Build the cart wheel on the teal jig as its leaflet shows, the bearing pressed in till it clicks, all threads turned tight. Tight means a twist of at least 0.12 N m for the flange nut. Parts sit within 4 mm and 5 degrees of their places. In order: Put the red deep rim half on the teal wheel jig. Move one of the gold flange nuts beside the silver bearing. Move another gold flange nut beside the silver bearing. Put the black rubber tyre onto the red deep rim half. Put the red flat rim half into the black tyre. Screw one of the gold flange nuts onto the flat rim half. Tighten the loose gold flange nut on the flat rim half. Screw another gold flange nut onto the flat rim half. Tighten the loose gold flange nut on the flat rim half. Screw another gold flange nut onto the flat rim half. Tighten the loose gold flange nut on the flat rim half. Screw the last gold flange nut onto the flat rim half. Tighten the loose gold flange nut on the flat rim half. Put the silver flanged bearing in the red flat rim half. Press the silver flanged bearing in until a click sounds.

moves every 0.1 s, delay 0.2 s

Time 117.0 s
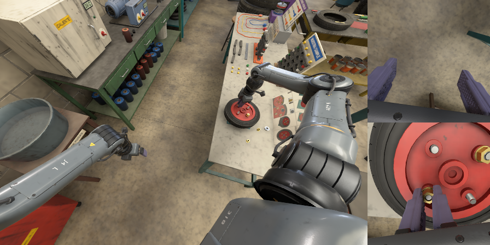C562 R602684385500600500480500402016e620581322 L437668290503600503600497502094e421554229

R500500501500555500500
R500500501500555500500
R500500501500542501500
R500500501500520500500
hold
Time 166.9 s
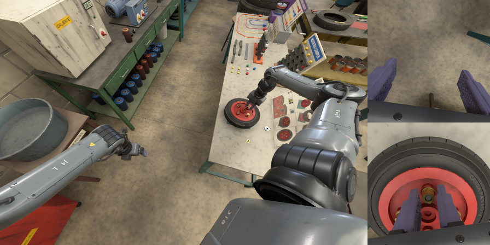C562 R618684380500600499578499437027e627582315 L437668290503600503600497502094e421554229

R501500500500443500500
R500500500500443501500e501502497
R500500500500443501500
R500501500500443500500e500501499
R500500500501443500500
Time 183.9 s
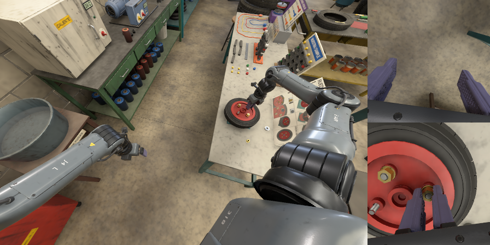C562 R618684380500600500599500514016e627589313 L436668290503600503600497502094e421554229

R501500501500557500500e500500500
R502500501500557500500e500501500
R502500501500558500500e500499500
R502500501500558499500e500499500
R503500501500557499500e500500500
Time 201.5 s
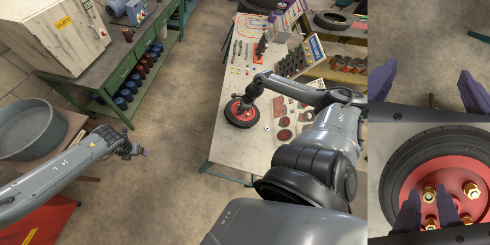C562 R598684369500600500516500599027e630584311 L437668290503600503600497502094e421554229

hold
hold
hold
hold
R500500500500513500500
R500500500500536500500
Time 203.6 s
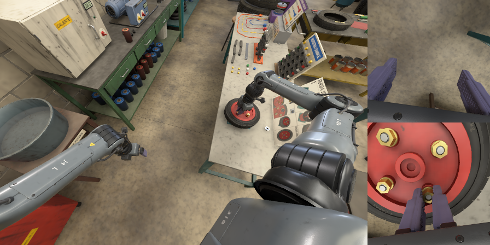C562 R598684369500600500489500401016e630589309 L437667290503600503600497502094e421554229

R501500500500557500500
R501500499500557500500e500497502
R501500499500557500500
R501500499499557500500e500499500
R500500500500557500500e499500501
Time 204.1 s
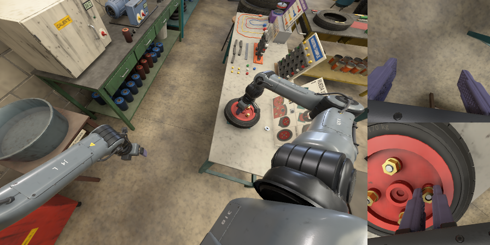C562 R598684369500600500407500463016e630590309 L436668291503600503600497502094e421554229

R500500499500557500500e500498501
R500500499500557500500
R500500499500544500500e500505498
R500500500500521501500
hold
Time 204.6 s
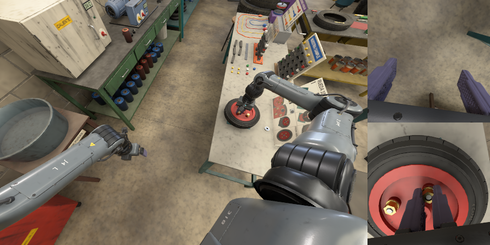C562 R598684369500600500420500560016e630591309 L437668290503600503600497502094e421554229

hold
hold
R500500500500500500511
hold
hold
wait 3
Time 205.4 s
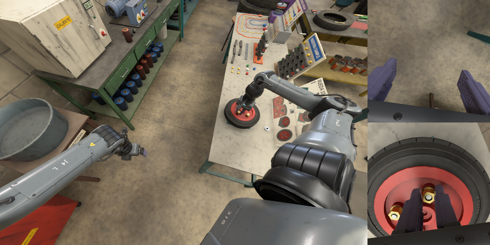C562 R598684369500600500423500564027e630591309 L437668290503600503600497502094e421554229

R500500499500487500500
R500500499500464500500
R500499500500448500500
R500499501500443500500
R500500501500443500500
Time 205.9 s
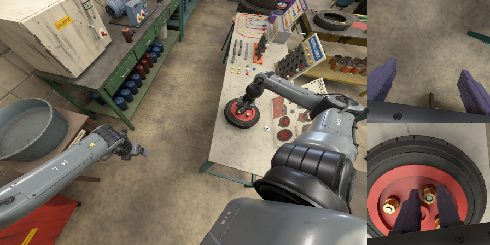C562 R598684369500600500402500522027e630588309 L437668290503600503600497502094e421554229

R500500500500443500500
R500500500500443500500e500497501
R500500500500443500500e500502499
R500500500500443500500
R500500500500443500500e500500500
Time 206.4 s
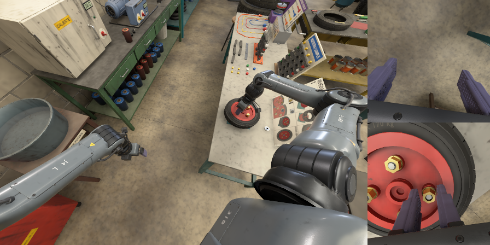C562 R598684369500600500436500423027e630586310 L437668290503600503600497502094e421554229

R500500500500443500500
R500500500500444500500e501503497
R500500500501443500500
R500500500500443500500e501500498
R501500500500443500500
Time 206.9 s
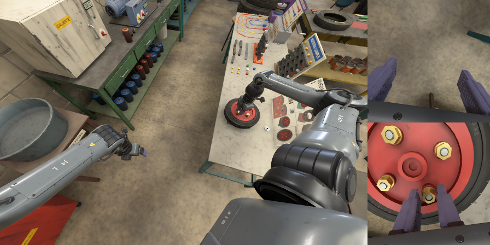C562 R598684369500600500538500408027e630586310 L436668290503600503600497502094e421554229

R500500500500443500500e500500500
R500500500500443500500
R500500500500443500500e501503497
R500500500501443500500
R500501499500443500500e501501498
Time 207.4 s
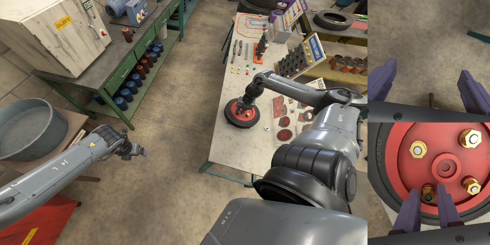C562 R598684369500600500600500492027e630586311 L437668290503600503600497502094e421554229

R500500500500444500500
R500500501500443500500e500500500
R500500500500443500500
R500500500500444500500e500502499
R500500500500456500500
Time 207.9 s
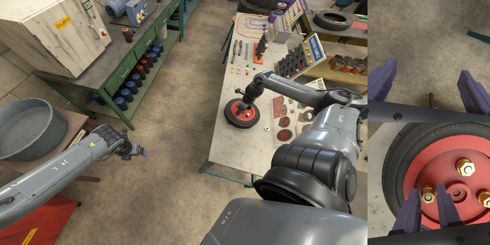C562 R598684369500600500554500584027e630585311 L437668290503600503600497502094e421554229

R500500500500479500500
R500500500500495500500
hold
R500500500500500500500
hold
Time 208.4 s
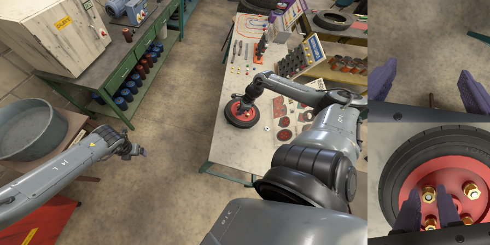C562 R598684369500600500516500599027e630585311 L437668290503600503600497502094e421554229

hold
R500500500500500500473
hold
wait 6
R500500500500513500500
R500500500500536500500
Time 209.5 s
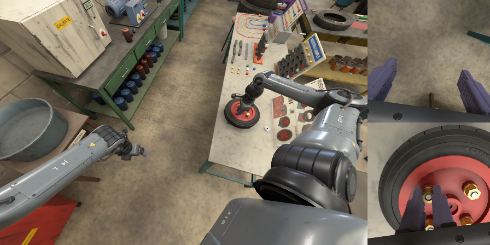C562 R598684369500600500516500599016e630585311 L437668290503600503600497502094e421554229

R500500500500552500500
R500500500500557500500
R500500500500557500500e500506498
R500500500500557500500e500498501
R500500500500557500500e500500500
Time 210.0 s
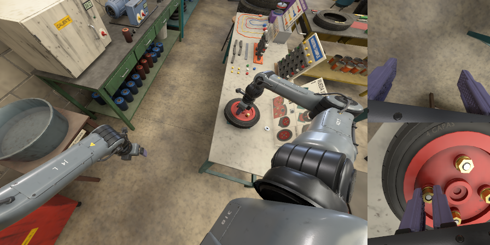C562 R598684369500600500588500548016e630590309 L437668290503600503600497502094e421554229

R500500500500557500500e500500500
R500500500500557500500e500502499
R501500500500556500500e500498501
R501500500500557500500
R501500500500557500500e500500500
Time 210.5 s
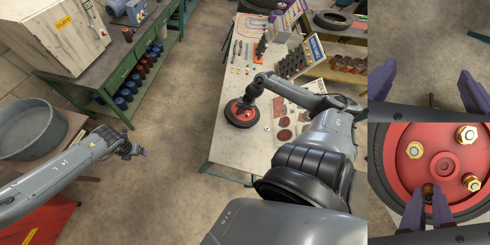C562 R598684369500600500583500445016e630589309 L436668290503600503600497502094e421554229

R501500500500557500500e500499501
R501500500500557500500e501497500
R501500500500557500500
R501500500500557500500e500500500
R501500500500557500500e500499501
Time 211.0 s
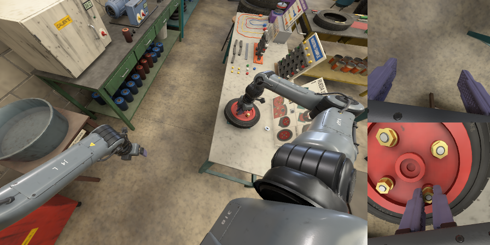C562 R598684369500600500489500401016e630590309 L436668290503600503600497502094e421554229

R501500500500557500500e500498501
R501500500500557500500
R501500500500557500500e499499502
R501500500500558500500
R501500499500558500500e501499499
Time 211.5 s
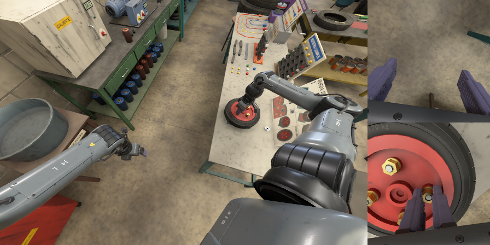C562 R598684369500600500407500463016e630590309 L436668290503600503600497502094e421554229

R500500499500557500500
R500500500499556500500e499506498
R500500500500544500500e499503500
R500500500500521500500
hold
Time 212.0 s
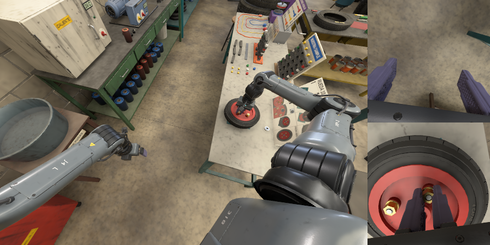C562 R598684369500600500420500560016e630591308 L436668290503600503600497502094e421554229

hold
R500500500500500500511
hold
hold
hold
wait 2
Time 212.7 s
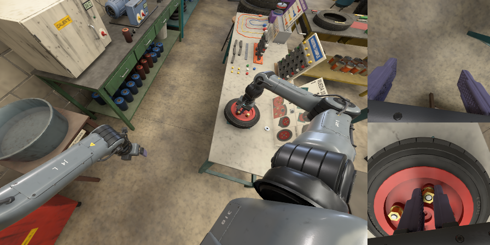C562 R598684369500600500423500563027e630592309 L437668290503600503600497502094e421554229

R500500500500496500500
R500500500500476500500
R500499500500454500500e501487504
R500499500500445500500
R500500500500443500500
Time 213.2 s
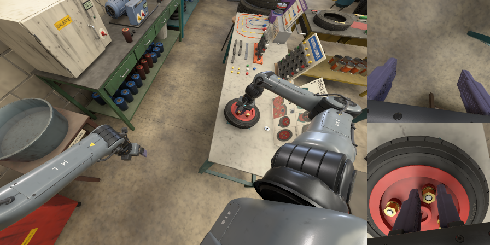C562 R598684369500600500405500532027e630589309 L436668290503600503600497502094e421554229

R500500500500443500500
R500500500500443500500e500497501
R500500500500443500500e500503499
R500500500500443500500
R500500500500443500500e500499501
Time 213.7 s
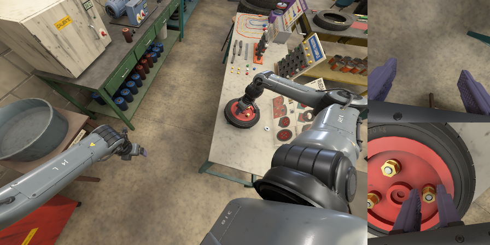C562 R598684369500600500428500431027e630586310 L437668290503600503600497502094e421554229

R501500500500443500500
R500500500500444500500e500500500
R500500500500443500500e500502499
R500500500500443500500e500502499
R500500499500443500500e500502499
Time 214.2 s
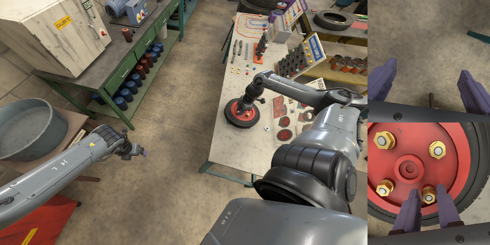C562 R598684369500600500528500404027e630585311 L436668290503600503600497502094e421554229

R500499500500443500500
R500500500501443500500e500499501
R500500500501443500500
R500500500500443500500e500502499
R500500500500443500500
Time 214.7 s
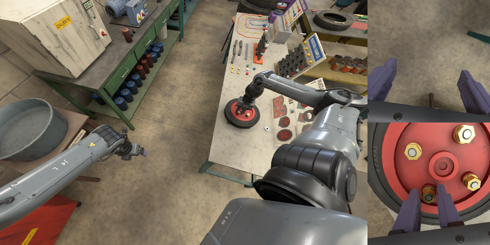C562 R598684369500600500598500481027e630585311 L437668290503600503600497502094e421554229

R500500500500443500500e500502499
R500500500500443500500
R500500500500443500500e500501500
R500499501500443500500
R500500500500447500500e500504499
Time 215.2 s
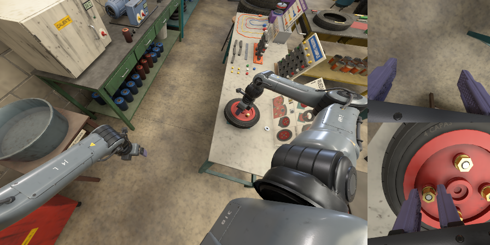C562 R598684369500600500562500578027e630586311 L437668290503600503600497502094e421554229

R500500500500468500500
R500500499500489500500
hold
hold
R500501500500500500473
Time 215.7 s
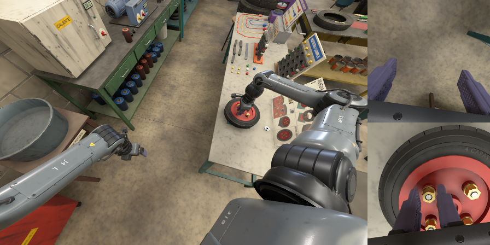C562 R598684369500600500516500599027e630586310 L437668290503600503600497502094e421554229

hold
hold
hold
hold
hold
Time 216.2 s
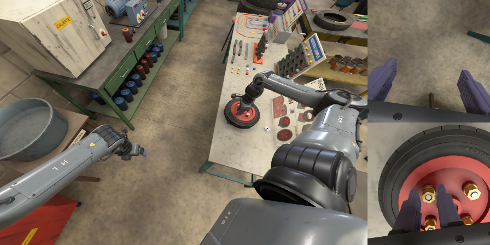C562 R598684369500600500516500599017e630586310 L437668290503600503600497502094e421554229

R500500500500504500500
R500500500500525500500
R500500500500546500500
R500500500500555500500
R500500500500557500500e500505498
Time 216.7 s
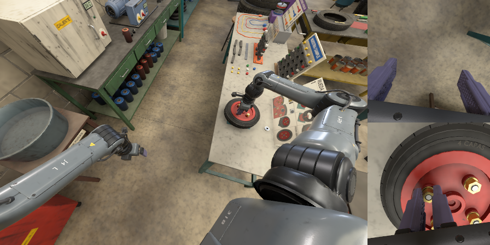C562 R598684369500600500550500586016e630588310 L436668290503600503600497502094e421554229

R500500500500557500500e500502499
R500500500500557500500e500499500
R500500500500557500500e500497501
R500500500500557500500e500498501
R500500500500557500500e501499499
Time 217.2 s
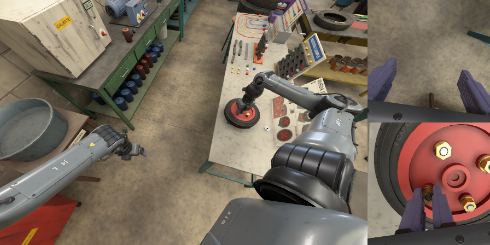C562 R598684369500600500600500496016e630590309 L436668290503600503600497502094e421554229

R500500500500557500500e500500500
R501500500500557500500e501501498
R501500500500557500500e500501500
R501500500500557500500e500500500
R501500500500557500500e500500500
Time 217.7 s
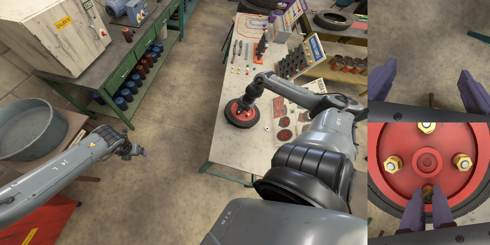C562 R598684369500600500542500409016e630590309 L436668290503600503600497502094e421554229

R501500500500557500500e500500500
R501500500500557500500e500501500
R501500500500557500500e500501500
R501500500500557500500e500500500
R501500500500557500500e500500500
